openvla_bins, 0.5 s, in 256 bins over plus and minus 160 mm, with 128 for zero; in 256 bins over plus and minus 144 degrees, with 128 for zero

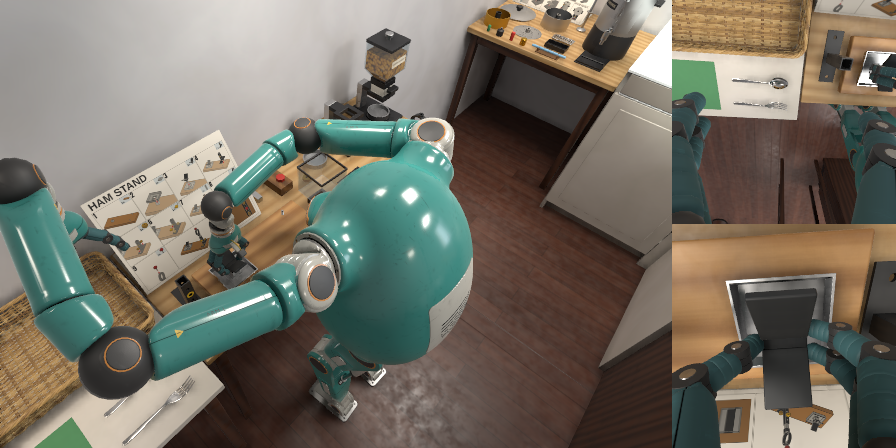R -290 107 1141, -5 63 77, -67 55 -50, 34, tips 0 -26 145, 12 26 146, -12 26 146. L -470 84 774, -4 61 79, 66 -58 48, 126, tips 0 75 145, 12 -74 147, -12 -74 147. Base. Camera 1059, 4 -62 -79

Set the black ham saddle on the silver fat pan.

128 134 135 128 128 128 39 128 125 129 128 129 128 128 129 128 128 128 128 128 128 128 255 128 128 128 128 128 128 128 128 128 128 128 128
